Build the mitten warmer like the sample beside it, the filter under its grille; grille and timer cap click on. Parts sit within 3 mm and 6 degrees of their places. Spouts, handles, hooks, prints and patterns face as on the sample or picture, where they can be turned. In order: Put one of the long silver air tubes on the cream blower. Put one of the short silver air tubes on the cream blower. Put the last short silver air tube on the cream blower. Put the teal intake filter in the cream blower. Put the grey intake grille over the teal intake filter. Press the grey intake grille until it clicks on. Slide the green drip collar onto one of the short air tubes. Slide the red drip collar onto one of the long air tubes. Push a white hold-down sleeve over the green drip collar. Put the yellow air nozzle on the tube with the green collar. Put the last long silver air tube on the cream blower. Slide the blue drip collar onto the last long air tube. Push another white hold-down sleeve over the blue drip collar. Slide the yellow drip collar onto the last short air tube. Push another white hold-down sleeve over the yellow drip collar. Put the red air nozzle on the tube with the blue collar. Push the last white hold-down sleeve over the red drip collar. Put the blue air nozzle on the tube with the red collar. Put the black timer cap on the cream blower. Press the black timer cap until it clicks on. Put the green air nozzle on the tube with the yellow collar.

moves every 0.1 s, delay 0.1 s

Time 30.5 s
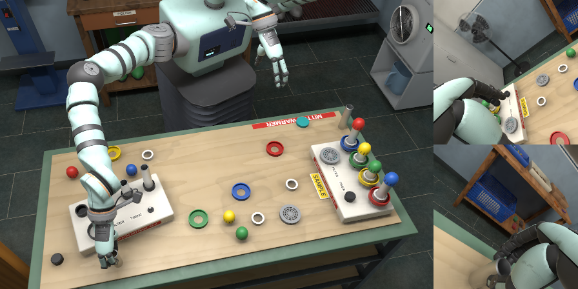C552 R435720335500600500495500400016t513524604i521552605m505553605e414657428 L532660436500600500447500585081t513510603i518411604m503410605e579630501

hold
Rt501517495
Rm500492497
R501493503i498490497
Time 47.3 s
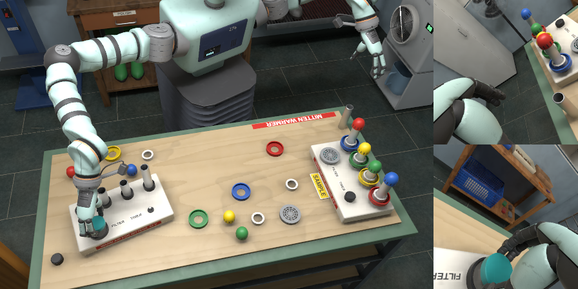C552 R421715354500600500479500402038t513513605i520562605m506564605e395657444 L612684470500600500447500585081t513510603i518411604m503410605e621654561

hold
R500498502500500501500
hold
R501498501
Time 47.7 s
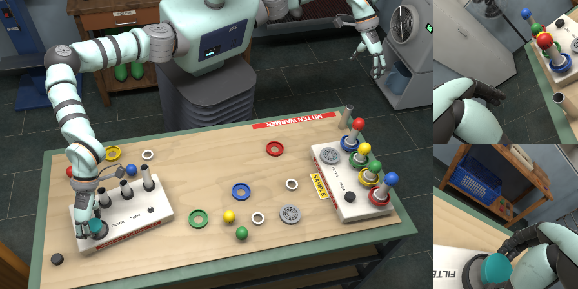C552 R419716353500600500478500403038t513513605i520562605m506564605e395657444 L612684470500600500447500585081t513510603i518411604m503410605e621654561

hold
hold
R501498502
R502498502
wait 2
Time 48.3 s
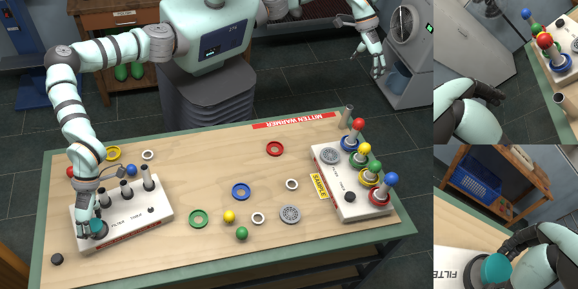C552 R420716354500600500478500403038t513513605i520562605m506564605e395657444 L612684470500600500447500585081t513510603i518411604m503410605e621654561

hold
R501501502501500500500
R502504502502500501500t501509499i499495499m500496499
R502506501t500503500i500498500m500499500
R501507501500500501500t500499500i500501500m500501500
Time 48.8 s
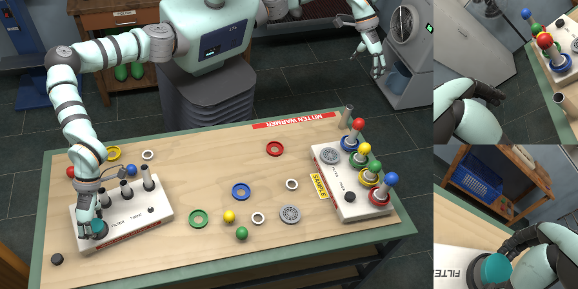C552 R420717354499600501478501403038t513513605i520562605m506564605e396657443 L612684470500600500447500585081t513510603i518411604m503410605e621654561

Rt500499500i500501500m500502500
Rt500498500i500502500m500502500
Rt500498500i500503500m500503500
Rt500495500i500507500m500506500
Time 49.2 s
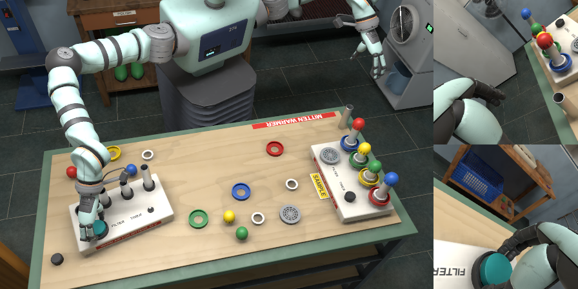C552 R421720354498600501478501403042t513511605i520564606m506566605e396658443 L612684470500600500447500585081t513510603i518411604m503410605e621654561

Ri500507500
Rt500497500
R501497501
R505491502
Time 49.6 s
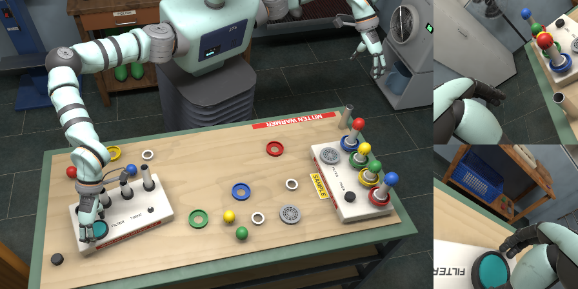C552 R420720354498600501478501403052t512507605i520571606m506572605e396658443 L612684470500600500447500585081t513510603i518411604m503410605e621654561

R513486503t500497500i500504500m500504500
R527484505500498500500t500492500i500509500m500508500
R541485506500496500500
R548490507500495500500
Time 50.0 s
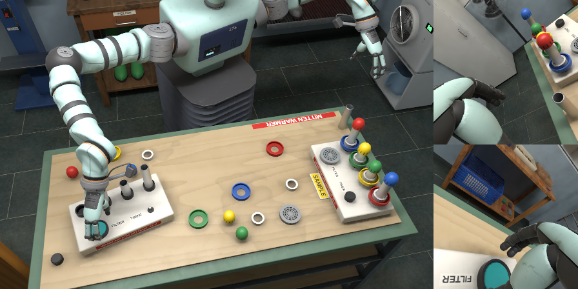C552 R427715355498600501479501402059t512504605i520575606m506575605e397657442 L612684470500600500447500585081t513510603i518411604m503410605e621654561

R551494507500494500500
R552496508500493499500
R552497508500493499500
R552499508500493499500e525495483
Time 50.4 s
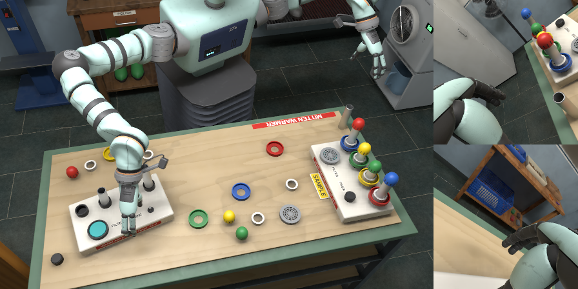C552 R449713357498600501488501401069t512498605i520580606m506580605e404656436 L612684470500600500447500585081t513510603i518411604m503410605e621654561

R551500508500492500500
R551500508500492500500
R552501508500492499500
R551501507500492499500
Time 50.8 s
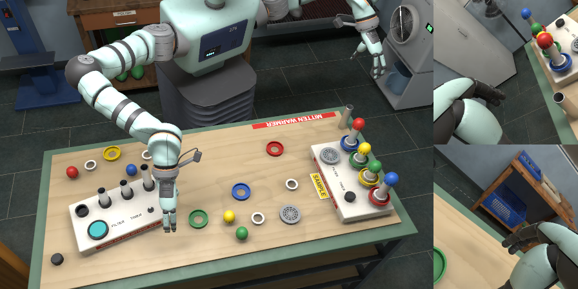C552 R473713360498600501500501400069t512498605i520580606m506580605e415654429 L612684470500600500447500585081t513510603i518411604m503410605e621654561

R551501507500492499500
R551502508500492499500
R551503508499492499500e538501488
R551503507499491499500e540503489
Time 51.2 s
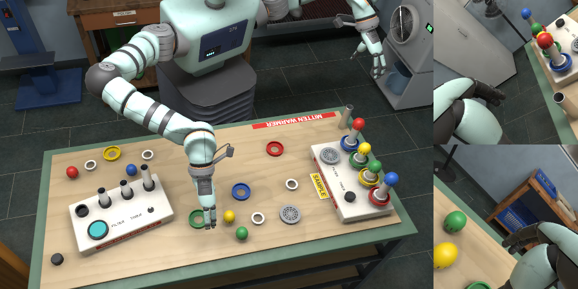C552 R496715363499600501512501401069t512498605i520580606m506580605e429655422 L612684470500600500447500585081t513510603i518411604m503410605e621654561

R551503508500492499500e540505492
R551504508500493499500e542508493
R550504507499492499500e543509495
R550506507499492499500
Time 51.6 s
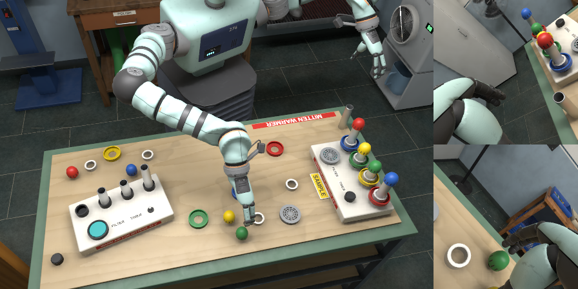C552 R520717366499600501524501403069t512498605i520580606m506580605e447656419 L612684471500600500447500585081t513510603i518411604m503410605e621654561

R549506507499494499500
R546509507500494500500
R541512506500495500500
R527512504499496499500
